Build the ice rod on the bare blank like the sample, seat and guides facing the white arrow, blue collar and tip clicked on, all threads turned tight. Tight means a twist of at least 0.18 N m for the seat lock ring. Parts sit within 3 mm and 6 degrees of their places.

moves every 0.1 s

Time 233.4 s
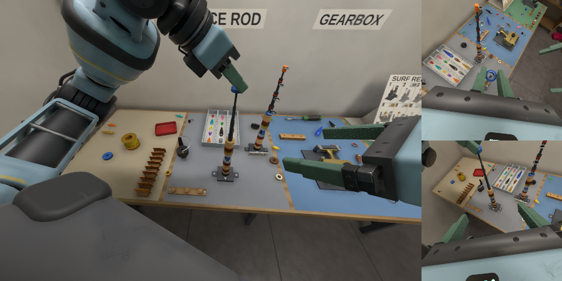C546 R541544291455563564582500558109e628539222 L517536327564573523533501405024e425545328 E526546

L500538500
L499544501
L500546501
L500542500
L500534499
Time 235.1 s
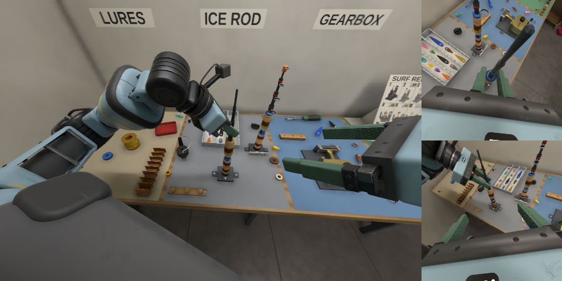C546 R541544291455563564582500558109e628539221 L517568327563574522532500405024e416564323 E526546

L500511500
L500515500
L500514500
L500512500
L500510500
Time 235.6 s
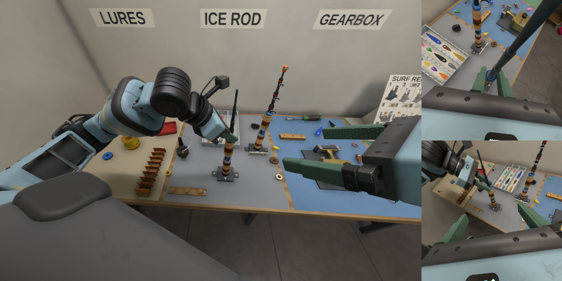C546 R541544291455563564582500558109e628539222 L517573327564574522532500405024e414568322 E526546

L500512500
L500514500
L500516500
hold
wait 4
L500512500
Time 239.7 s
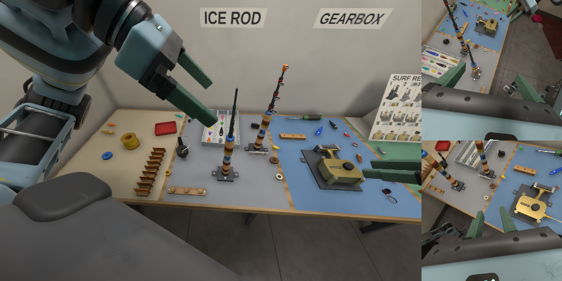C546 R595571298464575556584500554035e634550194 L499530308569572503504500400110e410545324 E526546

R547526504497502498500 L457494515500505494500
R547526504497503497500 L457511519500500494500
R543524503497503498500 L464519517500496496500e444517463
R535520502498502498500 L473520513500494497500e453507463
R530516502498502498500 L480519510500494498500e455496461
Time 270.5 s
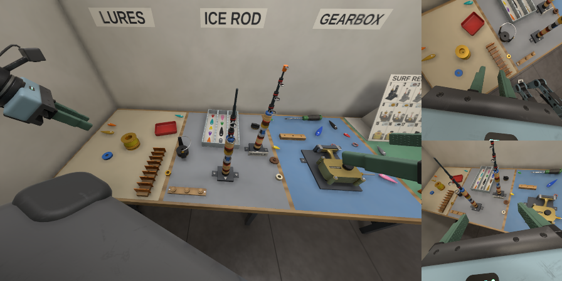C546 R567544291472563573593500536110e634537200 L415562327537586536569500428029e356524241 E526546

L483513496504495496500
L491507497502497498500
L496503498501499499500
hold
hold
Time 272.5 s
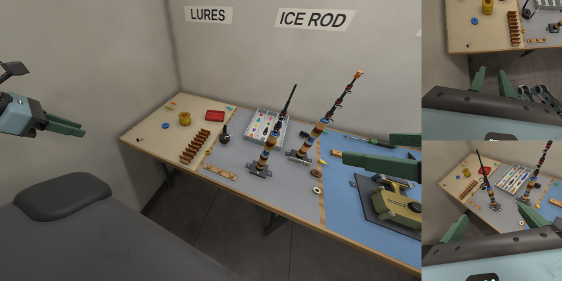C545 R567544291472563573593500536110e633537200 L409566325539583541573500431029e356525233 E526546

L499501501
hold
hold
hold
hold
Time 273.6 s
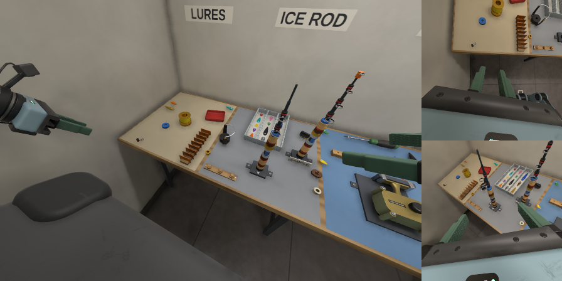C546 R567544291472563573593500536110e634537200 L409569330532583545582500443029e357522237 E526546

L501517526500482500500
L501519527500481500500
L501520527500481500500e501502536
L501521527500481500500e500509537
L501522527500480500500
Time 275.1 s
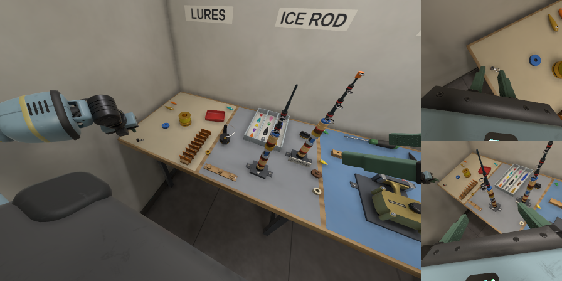C546 R567544291472563573593500536110e634537200 L410607369478584550592500540029e367544290 E526546

L498516508500493500500
L499509504
L500504501
hold
hold
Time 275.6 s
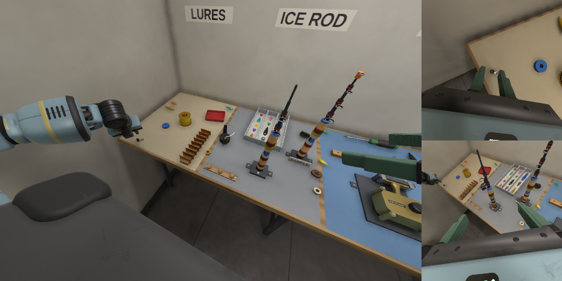C546 R567544291472563573593500536110e634537200 L409612371475584548589500546029e369548293 E526546

hold
hold
L500501501502500501500
L500504503504500502500
L500511504507500504500
L500516505509500505500
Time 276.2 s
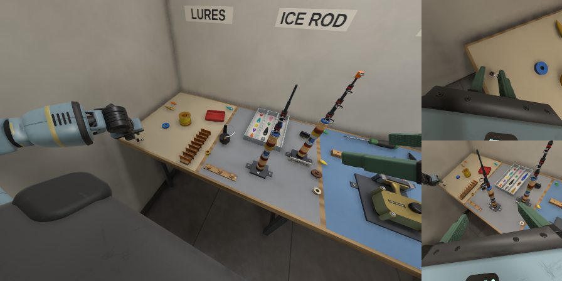C546 R567544291472563573593500536110e634537200 L409615372472579555589500546029e369549293 E526546

L501519506508500504500
L500519506506500503500
L500515504504500502500
L499509502
hold
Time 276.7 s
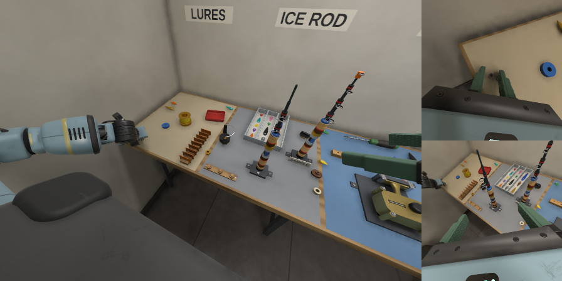C546 R567544291472563573593500536110e634537200 L409623374469573561589500545029e371554295 E526546

L500501500
hold
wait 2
L500500500500500500480
hold
hold
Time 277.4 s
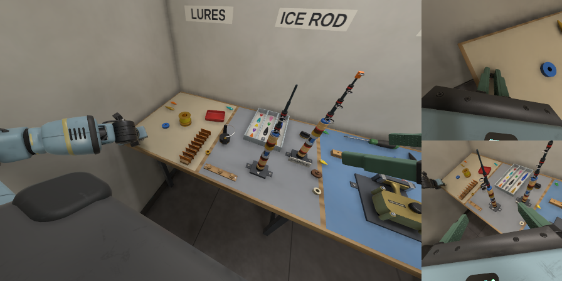C546 R567544291472563573593500536110e634537200 L409623374469573561589500545011e371554295 E526546

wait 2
L500500500500500500497
L500496500
L500489500
L504479499500503500500
L510469499500509500500
L516465499500514500500
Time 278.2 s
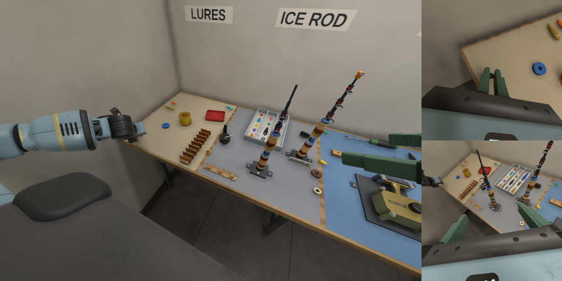C546 R567544291472563573593500536110e634537200 L411614374473573562592500540011e369550293 E526546

L521468498500517500500
L524471497500519500500
L525473498500519500500
L526473497500519500500
L528473497500519500500
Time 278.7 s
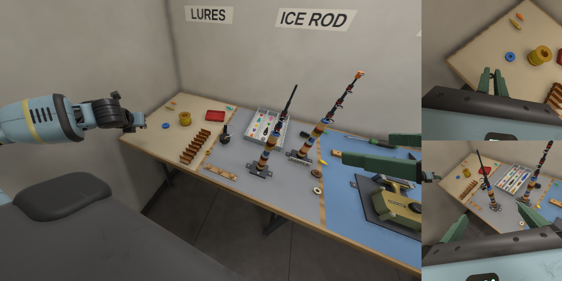C546 R567544291472563573593500536110e634537200 L422600373492573568599500511011e366544290 E526546

L529473496500519500500
L530472496500519500500
L531471495500519500500
L532470495500519500500
L534469494500519500500
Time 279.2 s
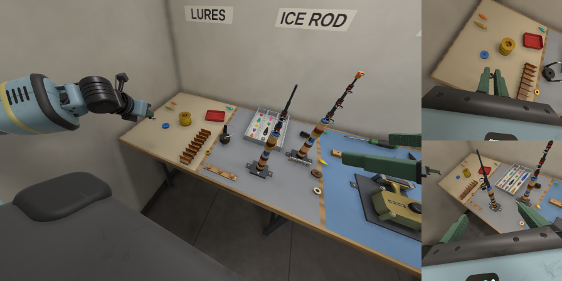C546 R567544291472563573593500536110e634537200 L440583370518573565596500472011e367543290 E526546

L536468493500519500500
L537468492500519500500
L538467492500519500500e513504519
L539467491500519500500
L540467490500519500500
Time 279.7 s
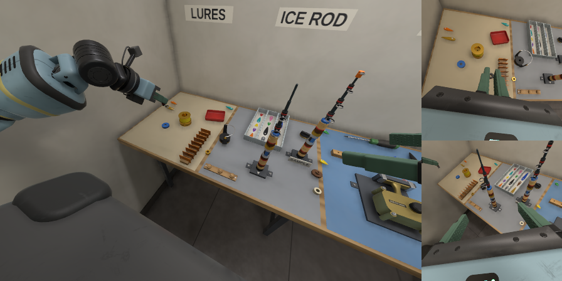C546 R567544291472563573593500536110e634537200 L460565366540573555581500441011e374545300 E526546

L542468489500519500500
L543467489500519499500
L544468488500519499500
L545469486500519500500
L546470485501519500500
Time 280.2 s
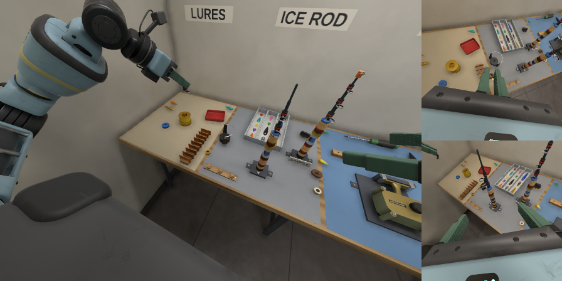C546 R567543291472563573593500536110e634537200 L484548360557573537555500416011e391546315 E526546

L546471485501519500500
L547473484500519500500e542488521
L547476483500518500500
L548477482500519500500
L549480481500519500500
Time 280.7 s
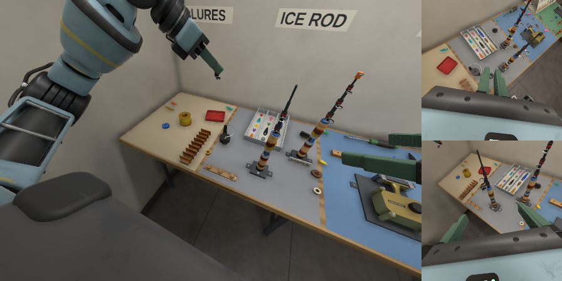C546 R567544291472563573593500536110e634537200 L509534351566573515523500403011e415541326 E526546

L549482481500519500500
L548485481500518500500
L548487480500519500500
L547491479500519499500e546487500
L546495479500518499500
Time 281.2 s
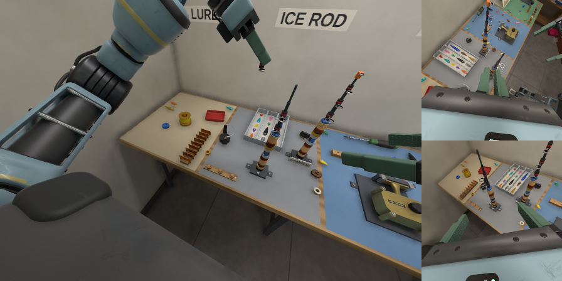C546 R567544291472563573593500536110e634537200 L535527340567573491487499401011e441534329 E526546

L543499480501517500500
L536503482501515500500
L525508487500510499500
L514509493500506499500
L505508498
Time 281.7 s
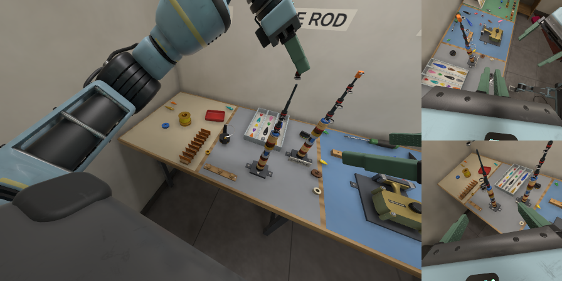C546 R567544291472563573593500536110e634537200 L552529332564573476464500407011e458533326 E526546

L501505500
hold
hold
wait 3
L500502498
L500503496
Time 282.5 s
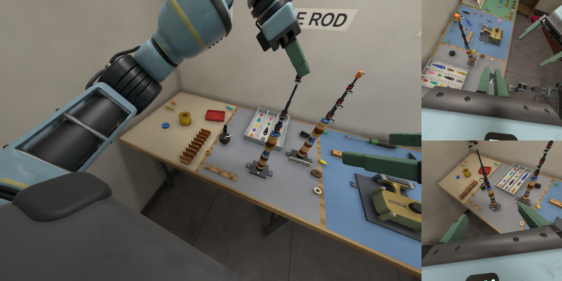C546 R567544291472563573593500536110e634537200 L552530332564573476464500407011e458534326 E526546

L500504496
L500503498
L500502500
hold
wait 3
L500501500
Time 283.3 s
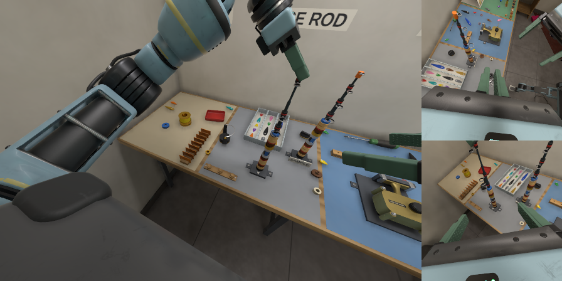C546 R567544291472563573593500536110e634537200 L552531331564573476464500407011e457535326 E526546

L500502500499500500500
L500504500
L500508500
L500515500
L500521500
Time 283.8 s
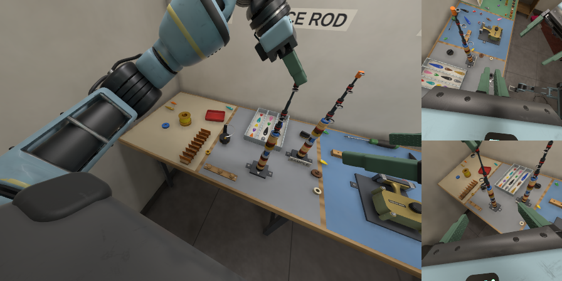C546 R567544291472563573593500536110e634537200 L552535331564573475464499407011e456538327 E526546

L500522500
L500520501
L500514501
L500507500
L500503500
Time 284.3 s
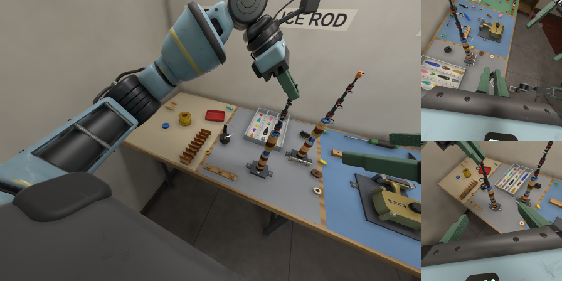C546 R567544291472563573593500536110e634537200 L552543331564573475464500407011e454544327 E526546

L500503500500500500500e498498501
hold
hold
L500503501500500501515
hold
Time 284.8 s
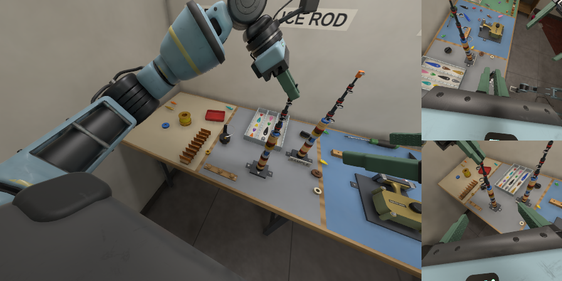C546 R567543291472563573593500536110e634537200 L552543331564572475464500407015e454543328 E526546

L500502500500500500500
hold
hold
L500499500
R501501500500500500460 L499499501
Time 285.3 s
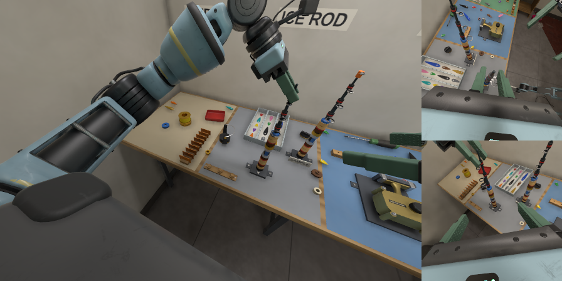C546 R567543291472563573593500536110e634537200 L552544331564572475464500407026e453543327 E526546

R506503498499501500460 L494496502
R514506495498503499460 L488492505
R527510492497505498460 L479488508
R539515489496506498460 L472488511
R546519487495507499469 L465493517500502500500
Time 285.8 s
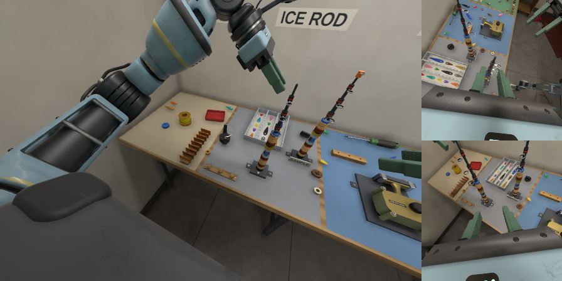C546 R580549287479567571596500529039e634539191 L542539335564572475464500407026e448542328 E526546

R548521486494508499500 L462499523500505499540
R548521487494508498500 L461505529498509497540
R548521487494507498500 L461508533498511496540
R549522487494507499500 L463508534498511496540e487501500
R548521487494507499500 L467507530497510496540e492497500
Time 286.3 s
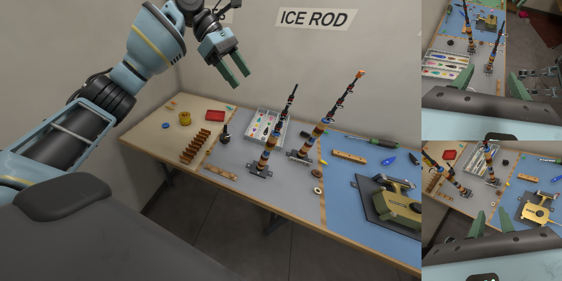C546 R606560280489574566599500515030e632541173 L521542351563568462449500414082e438545329 E526546

R548521486494508499500 L474505524497507496535
R549522486494508499500 L481505518498505496500
R549522487495507499500 L490504511499503497500
R548522487495507499500 L495502506499501499500
R548522486494508500500
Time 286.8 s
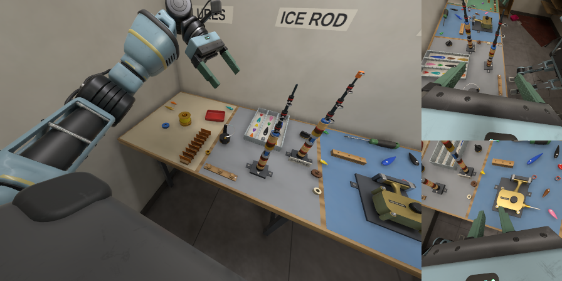C546 R632572273499581559600500502030e630541165 L514544359564563456443500418110e437545329 E526546

R548522486494509500500
R547522486495509500500
R547522486495509500500
R548522486495509500500
R547523486495509500500
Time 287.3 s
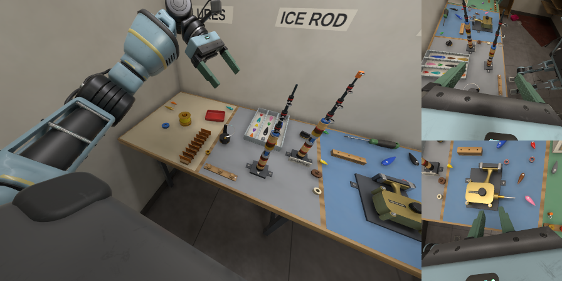C546 R658584266507586550599501486030e630542164 L514544359564563456443500418110e437545329 E526546

R547523486495510500500
R547523486495511500500
R546523486495511501500e505504514
R546523485495512501500e504503516
R546522485495513501500
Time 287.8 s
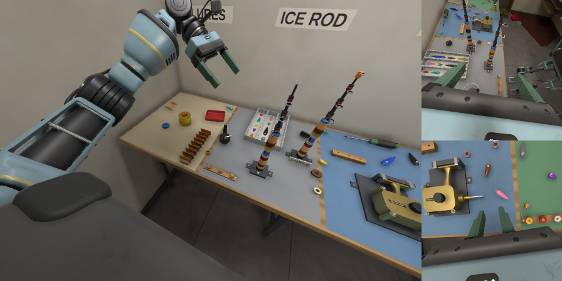C546 R680595259513590541595501468030e632545171 L514544359564563456443500418110e437545329 E526546

R545524484495513501500
R543525485495513502500
R541525486496514502500
R533522490497512501500
R524519493498509500500
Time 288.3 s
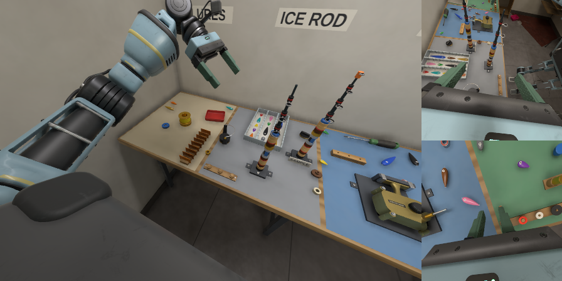C546 R703609251518594530584501446030e634550185 L514544359564563456443500418110e437545329 E526546

R514514497498505500500
R507508500499503500500
R502503501
hold
R500500500
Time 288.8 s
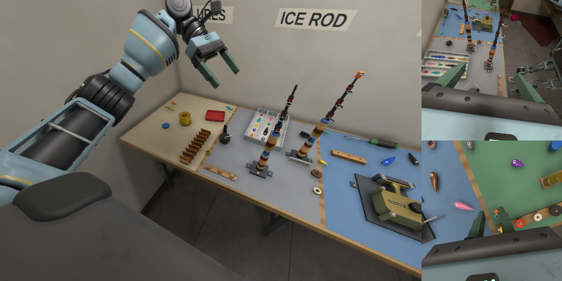C546 R706612251520594528582500442030e634552190 L514544359564563456443500418110e437545329 E526546

hold
hold
R500501499501498499500
R501503498503496498500
R502508495504495497500
R503513495505494496500
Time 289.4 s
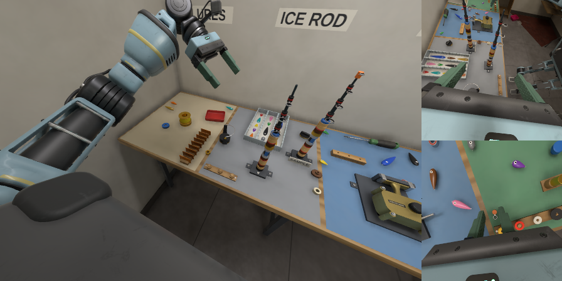C546 R707615250521592533585500447030e633553187 L514544359564563456443500418110e437545329 E526546

R503517498504495497500
R502519501502497499500
R501515502
R500509501
R500504500
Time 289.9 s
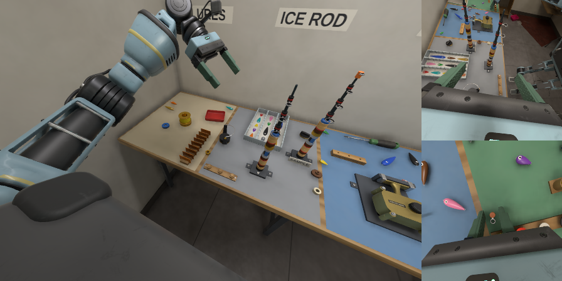C546 R708622250521591536587500450030e633556188 L514544359564563456443500418110e437545329 E526546

hold
hold
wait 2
R500500500500500500476
hold
hold
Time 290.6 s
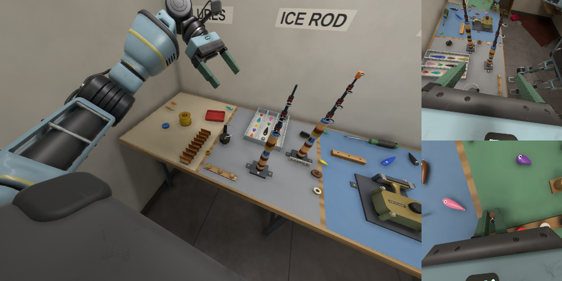C546 R708622250521591536587500450011e633557188 L514544359564563456443500418110e437545329 E526546

hold
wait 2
R500496500
R500489500e502492497
R495478504
R485469511500498500500
